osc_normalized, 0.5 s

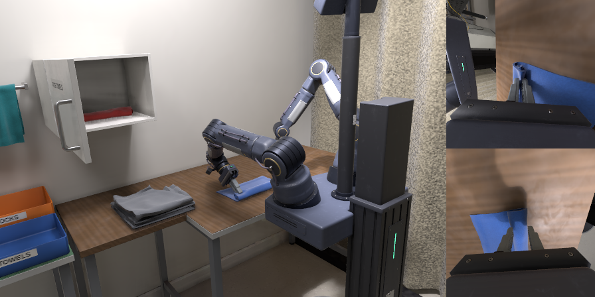R 437 -114 62, 9 1 -100, -99 -6 -9, 31. L 455 110 27, -77 -5 -64, 64 4 -77, 6. Base. Camera -726 942 665, 81 -52 -28, -55 -83 -6

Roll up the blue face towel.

[-0.033, 0.003, -0.112, -0.003, -0.095, -0.002, 0.43, 0.002, -0.001, -0.001, 0.000, 0.000, 0.000, 0.91, 0.000, 0.000, 0.000]
